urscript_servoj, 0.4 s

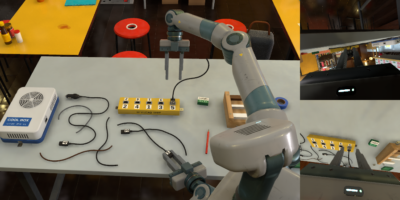R joints 107 49 -122 45 -49 103 48, 629 -528 928, -26 37 -89, -81 -58 0, 48. L joints 23 -7 -83 122 -42 -90 49, 428 -226 828, 88 -38 -28, 41 91 4, 21. Torso joints 594. Camera -11 384 1836, 47 -55 -69, -77 -63 -3
servoj([1.8674, 0.8550, -2.1308, 0.7867, -0.8500, 1.7983, 0.8350]) # right
rq_move(159) # right
servoj([0.3939, -0.1150, -1.4552, 2.1218, -0.7267, -1.5711, 0.8470]) # left
rq_move(212) # left
set_torso([0.594])

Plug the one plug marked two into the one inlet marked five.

servoj([0.4032, -0.1200, -1.4827, 2.0817, -0.7541, -1.5875, 0.9363]) # left
rq_move(223) # left
